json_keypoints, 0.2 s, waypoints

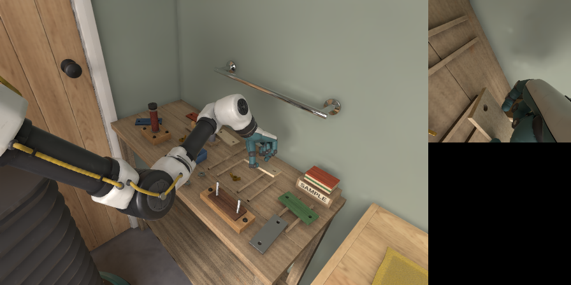R 500 -527 73, -32 -37 -87, 89 -43 -15, 26, tips 16 19 107, 17 76 108, 6 45 63, -10 43 56, -22 42 51. Base. Camera -97 -553 572, 77 24 -59, 33 -94 4
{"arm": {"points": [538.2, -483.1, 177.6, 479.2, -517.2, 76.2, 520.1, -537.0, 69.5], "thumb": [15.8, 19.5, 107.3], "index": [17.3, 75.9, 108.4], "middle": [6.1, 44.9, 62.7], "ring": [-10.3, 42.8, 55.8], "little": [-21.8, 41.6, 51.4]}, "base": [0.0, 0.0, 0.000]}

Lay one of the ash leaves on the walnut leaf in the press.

{"arm": {"points": [494.1, -462.4, 196.0, 445.8, -501.7, 92.3, 472.9, -515.4, 89.4], "thumb": [18.1, 35.6, 102.0], "index": [19.2, 58.4, 101.8], "middle": [6.1, 44.9, 62.6], "ring": [-10.6, 43.4, 55.5], "little": [-21.1, 40.7, 52.1]}}
